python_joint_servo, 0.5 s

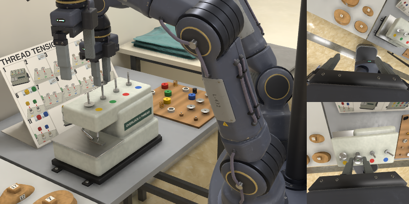R joints -22 34 -1 73 -18 81 46, 514 -97 250, 0 0 -100, -35 -94 0, 29. L joints -16 14 4 62 -21 110 14, 425 223 430, 0 0 -100, 0 -100 0, 110. Torso joints 399. Base. Camera -12 1118 808, 27 -86 -43, -96 -28 -3
right.servo_j([-0.389, 0.585, -0.013, 1.273, -0.321, 1.420, 0.801])
right.gripper.move(0.029)
left.servo_j([-0.281, 0.243, 0.073, 1.080, -0.368, 1.922, 0.243])
left.gripper.move(0.110)
torso.move(0.399)
base.move(0.000, 0.000, 0.000)

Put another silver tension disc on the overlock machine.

right.servo_j([-0.383, 0.593, -0.016, 1.299, -0.322, 1.385, 0.804])
right.gripper.move(0.021)
